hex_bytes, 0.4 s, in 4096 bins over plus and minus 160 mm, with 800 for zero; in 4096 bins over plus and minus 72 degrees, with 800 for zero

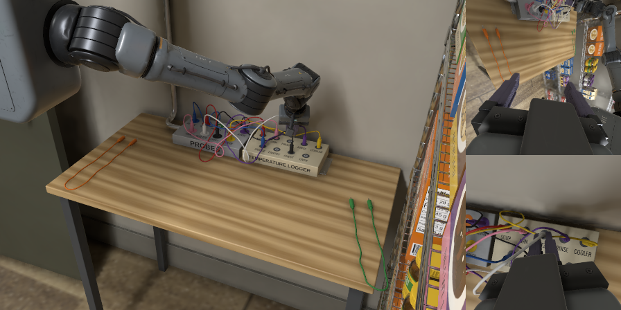R 194 754 1316, 3 87 50, 100 1 -7, 11. L -492 472 1290, 68 68 -26, 48 -69 -55, 94. Base. Camera 844, 0 54 84, 100 0 0

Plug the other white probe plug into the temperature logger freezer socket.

7D480384C7FC800800FF0800800800800800800000800800800
